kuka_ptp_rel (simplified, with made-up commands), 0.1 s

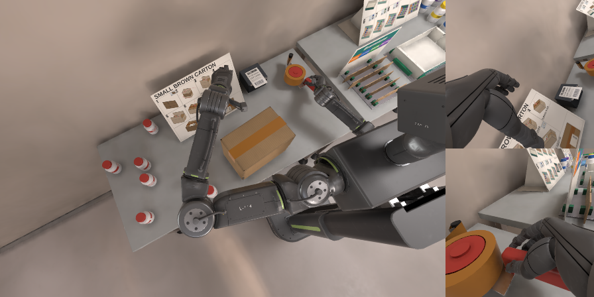R joints 5 13 -21 99 -33 -63 121, 558 -212 78, 71 22 -66, 29 -96 -1, 16, tips 13 21 105, 24 50 106, 3 49 105, -10 47 101, -26 45 92. L joints 119 86 -99 124 93 -50 12, 474 274 441, 29 -17 -94, -81 47 -34, 81, tips 13 10 103, 18 -89 104, 3 -90 105, -11 -90 102, -23 -88 86. Torso joints 789. Base. Camera 62 417 1061, 32 -6 -95, -39 -92 -8

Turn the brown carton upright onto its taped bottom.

R: PTP_REL {A1 0.12, A2 0.04, A3 -0.37, A4 -1.51, A5 -0.54, A6 0.94, A7 1.29}
R: GRIP(0.6)
R: SET_index({index_x 0.2, index_y 1.2, index_z 0.7})
